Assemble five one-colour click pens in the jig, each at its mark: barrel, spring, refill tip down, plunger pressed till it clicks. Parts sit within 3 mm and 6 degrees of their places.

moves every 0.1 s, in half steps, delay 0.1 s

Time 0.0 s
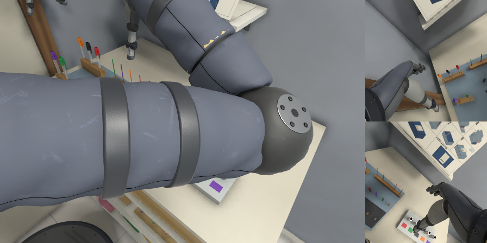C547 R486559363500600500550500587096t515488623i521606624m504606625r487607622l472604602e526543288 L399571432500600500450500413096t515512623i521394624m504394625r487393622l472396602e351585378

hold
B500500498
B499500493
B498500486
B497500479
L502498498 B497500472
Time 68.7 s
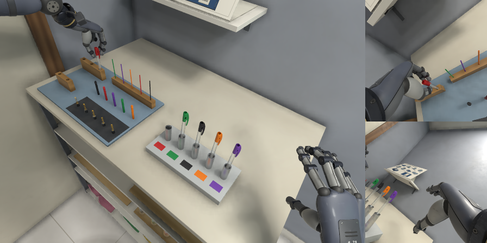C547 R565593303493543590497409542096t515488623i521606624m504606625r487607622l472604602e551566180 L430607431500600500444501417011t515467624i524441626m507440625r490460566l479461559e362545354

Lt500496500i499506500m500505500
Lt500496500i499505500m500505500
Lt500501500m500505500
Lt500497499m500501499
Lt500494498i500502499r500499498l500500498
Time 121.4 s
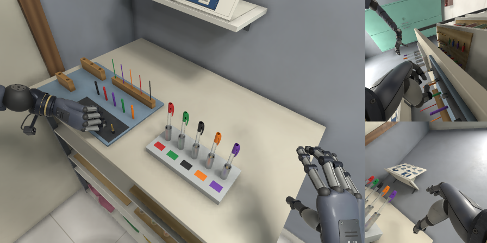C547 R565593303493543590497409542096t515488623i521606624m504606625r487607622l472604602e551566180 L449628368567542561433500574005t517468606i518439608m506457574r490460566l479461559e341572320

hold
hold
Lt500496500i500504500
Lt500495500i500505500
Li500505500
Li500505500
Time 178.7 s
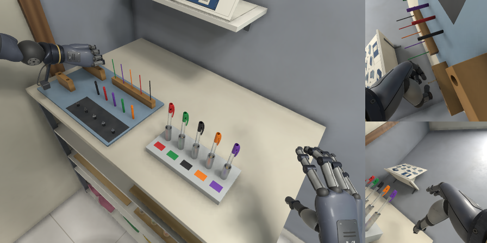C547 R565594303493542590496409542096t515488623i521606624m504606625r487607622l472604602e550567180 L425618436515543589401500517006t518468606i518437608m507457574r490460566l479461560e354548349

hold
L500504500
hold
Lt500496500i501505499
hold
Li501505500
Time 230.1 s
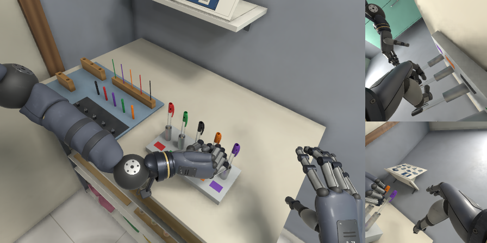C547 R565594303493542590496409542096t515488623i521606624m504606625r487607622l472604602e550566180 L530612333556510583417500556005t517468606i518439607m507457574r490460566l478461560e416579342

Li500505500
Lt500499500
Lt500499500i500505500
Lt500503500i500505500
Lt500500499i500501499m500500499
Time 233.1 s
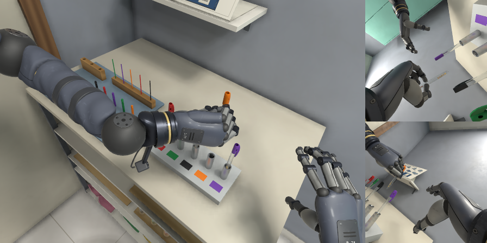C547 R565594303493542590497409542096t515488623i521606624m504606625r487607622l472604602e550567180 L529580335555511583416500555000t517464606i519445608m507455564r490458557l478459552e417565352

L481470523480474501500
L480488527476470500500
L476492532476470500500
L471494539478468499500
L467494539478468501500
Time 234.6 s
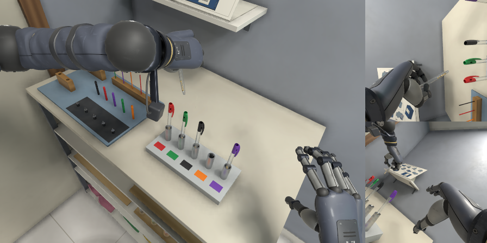C547 R565594303493542590496409542096t515488623i521606624m504606625r487607622l472604602e550567180 L502573367482567572405508469000t517464606i519445608m507455564r490458557l478459552e417564353

L463500550478470499500e491490507
L461502550478470499500
L461504550481470497500
L461506550485470492500
L461508548490470485500
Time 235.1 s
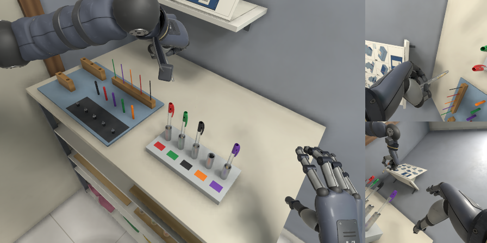C547 R565594303493542590496409542096t515488623i521606624m504606625r487607622l472604602e550567180 L493574378468579552416502446000t517464606i519445608m507455564r490458557l478459552e414562354

L460510546493470481500
L459510549495470481500
L457512551495470481500
L455516553495468481500
L455518553493470481500
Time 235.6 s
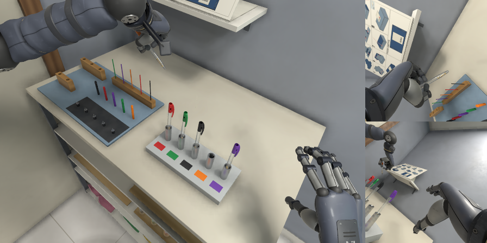C547 R565594303493542590496409542096t515488623i521606624m504606625r487607622l472604602e550567180 L482577391470588537436510424000t517464606i519445608m507455564r490458557l478459552e406565354

L455518553493470481500e465504499
L453518553493470481500
L453516551495470481500
L453518551495470481500
L453518553495470481500
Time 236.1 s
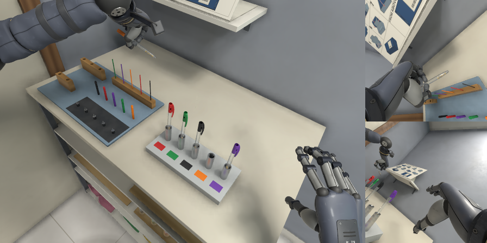C547 R565594303493542590496409542096t515488623i521606624m504606625r487607622l472604602e550566180 L469583406479595523465515408000t517464606i519445608m507455564r490458557l478459552e397568353

L455518553495470479500
L453518551495470481500
L453518551493470481500
L453518551495470481500
L455518551495470481500
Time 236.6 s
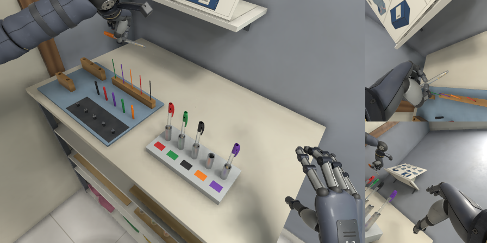C547 R565594303493542590496409542096t515488623i521606624m504606625r487607622l472604602e550566180 L458587418491599514492513401000t517464606i519445608m507455564r490458557l478459552e393569352

L453518551495470481500
L455516549495470481500e490494503
L456518547495470481500
L460518544493472481500
L467518535493472481500
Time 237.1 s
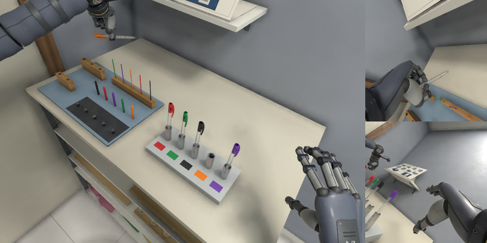C547 R565594303493542590496409542096t515488623i521606624m504606625r487607622l472604602e550566180 L447593431506599508521506402000t517464606i519445608m507455564r490458557l478459552e390569352

L474522528495472482500
L474546528499480490500
L472572530499492496500
L479588521500498498500
L491588507
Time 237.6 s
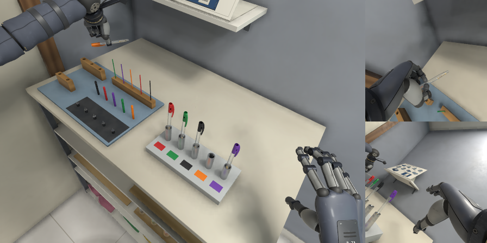C547 R565594303493542590497409542096t515488623i521606624m504606625r487607622l472604602e550566180 L440605440516599506537500407000t517464606i519445608m507455564r490458557l478459552e392571351

L498568500
L500544498
L502520500
hold
L500500500
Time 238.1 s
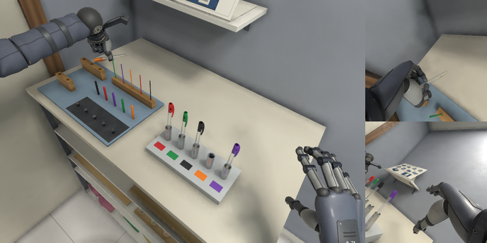C547 R565594303493542590496409542096t515488623i521606624m504606625r487607622l472604602e550566180 L439618440516599506538500407000t517464606i519445608m507455564r490458557l478459552e393575348

hold
hold
L496504501503500493500
L494508499506502487500
L493512497508502483500
L494510499509500478500
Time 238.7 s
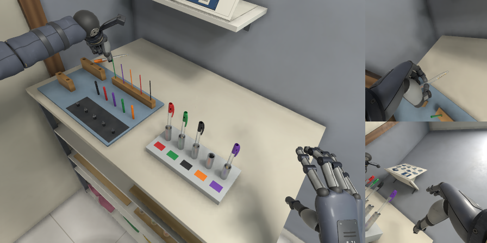C547 R565594303493542590497409542096t515488623i521606624m504606625r487607622l472604602e550566180 L439620440522597509537500407000t517464606i519445608m507455564r490458557l478459552e391576347

L492502499513500468500
L489490496520500455500e438524463
L482480490525500440500e424528449
L476474489530500427500
L472474488531500421500
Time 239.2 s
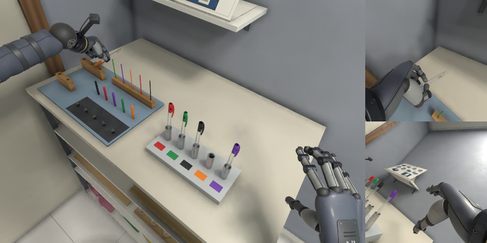C547 R565594303493542590497409542096t515488623i521606624m504606625r487607622l472604602e550566180 L437617440558578524537501407000t517464606i519445608m507455564r490458557l478459552e377582338

L468478487533500422500
L468486487532500427500
L466494489530498429500e448468504
L464500491525498438500e474474516
L468502491522500446500e504492514
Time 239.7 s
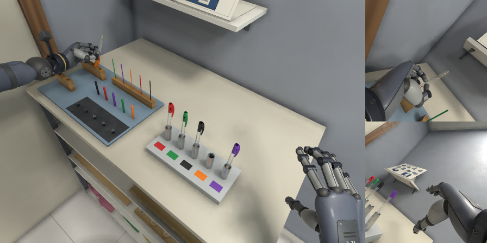C547 R565594303493542590496409542096t515488623i521606624m504606625r487607622l472604602e550567180 L429610437592510538538501408000t517464606i519445608m507455564r490458557l478459552e361582329

L484502490513502466500
hold
L504500499502500498500
hold
L500500500
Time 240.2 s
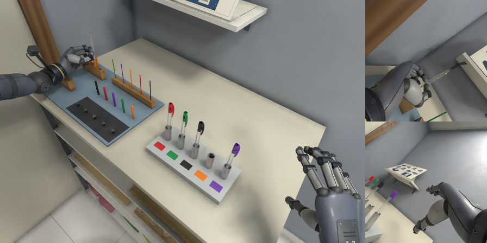C547 R565594303493542590496409542096t515488623i521606624m504606625r487607622l472604602e550567180 L427610436592494538538501407000t517464606i519445608m507455564r490458557l478459552e363582330

hold
hold
hold
L502494500
L502488500
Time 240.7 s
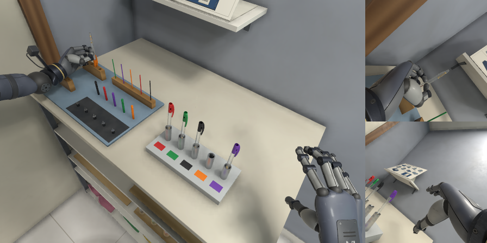C547 R565594303493542590496409542096t515488623i521606624m504606625r487607622l472604602e550567180 L427610436592494538538501407000t517464606i519446607m507455564r490458557l478459552e363582330

L502484500
L502486500
L502492500t501497499i501503499
hold
hold
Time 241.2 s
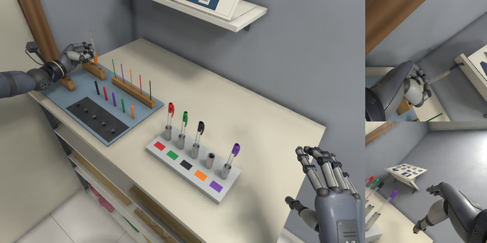C547 R565594303493542590496409542096t515488623i521606624m504606625r487607622l472604602e550567180 L428607436592494538538501407000t518463606i520447607m507455564r490458557l478459552e361582330

L500500500t500496498i500503499
L500502500
L498516500
L498528498
L500516500
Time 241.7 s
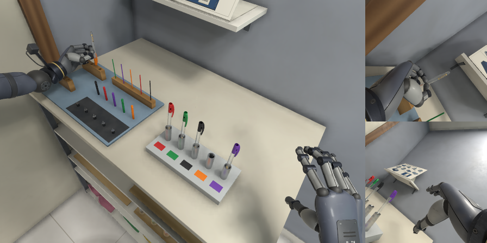C547 R565594303493542590496409542096t515488623i521606624m504606625r487607622l472604602e550567180 L427609436592494538538501407000t517463606i519448607m507455564r490458557l478459552e362582330

L502500500
hold
hold
hold
L500488500
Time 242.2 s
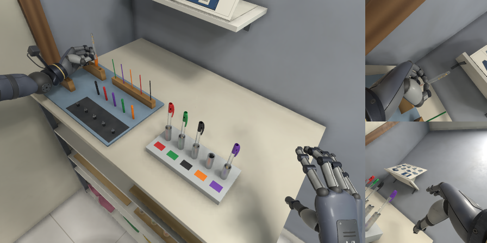C547 R565594303493542590496409542096t515488623i521606624m504606625r487607622l472604602e550567180 L428610436592494538538501407000t517463606i519447607m507455564r490458557l478459552e363583330

L500476500500502500500
L500472502
L500474502
hold
L500494500
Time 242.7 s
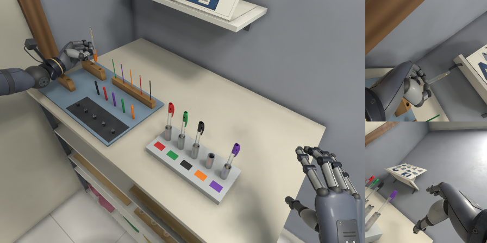C547 R565594303493542590496409542096t515488623i521606624m504606625r487607622l472604602e550567180 L428604436593494537537501407000t517463606i519447607m507455564r490458557l478459552e360581330

hold
hold
L498530498
L496552499
hold
L500502502
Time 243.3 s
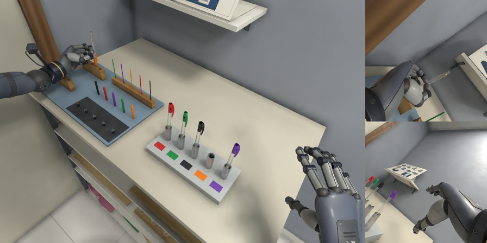C547 R565594303493542590496409542096t515488623i521606624m504606625r487607622l472604602e550567180 L427610435593494537537501407000t517463606i519447607m507455564r490458557l478459552e363582331

L502498498
hold
hold
hold
L504486501496500501500
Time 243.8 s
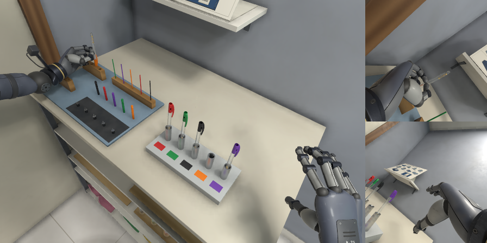C547 R565594303493542590496409542096t515488623i521606624m504606625r487607622l472604602e550567180 L427610436593494537537501407000t517463606i519447607m507455564r490458557l478459552e363582331

L506480501492500503500
L504498501494500503500
L500518500
L500504500
L502482502
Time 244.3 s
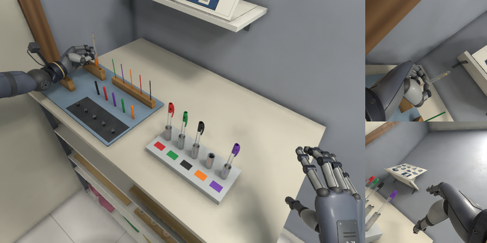C547 R565594303493542590496409542096t515488623i521606624m504606625r487607622l472604602e550567180 L428610436593497537537498407000t517463606i519447607m507455564r490458557l478459552e362582330

L500494500
L498516498
L500506498
L502482502
L500496500
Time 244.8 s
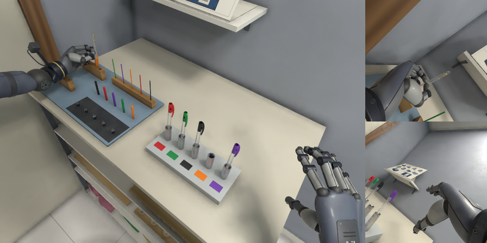C547 R565594303493542590497409542096t515488623i521606624m504606625r487607622l472604602e550567180 L428609436593497537537498407000t517463606i519447607m507455564r490458557l478459552e362582330

L498516498
L500504500
L502482502
L500496500
L498520498
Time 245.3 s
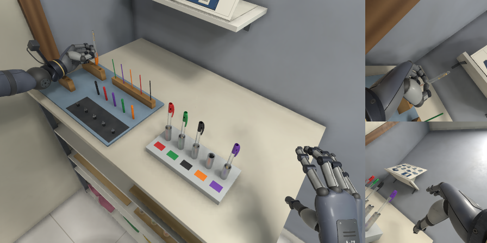C547 R565594303493542590496409542096t515488623i521606624m504606625r487607622l472604602e550567180 L428608436593497537537498407000t517463606i519447607m507455564r490458557l478459552e361581330

L498516498
L500500500
hold
hold
L502488502498494500500
